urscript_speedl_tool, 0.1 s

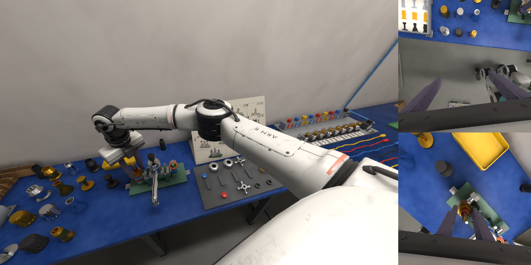R -260 472 316, 0 100 0, 59 1 81, 39. L -436 260 -48, 0 100 0, 87 0 50, 128. Base. Head -30 40. Camera 572, 0 64 77, 100 0 0

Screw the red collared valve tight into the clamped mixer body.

speedl(in_tool([0.000, 0.000, -0.006, 0.00, 0.00, 0.00]), a=5) # right
rq_move(216) # right
speedl(in_tool([0.000, 0.000, 0.000, 0.00, 0.00, 0.00]), a=5) # left
rq_move(0) # left
set_base([0.000, 0.000, 0.00])
set_head([0.00, 0.00])
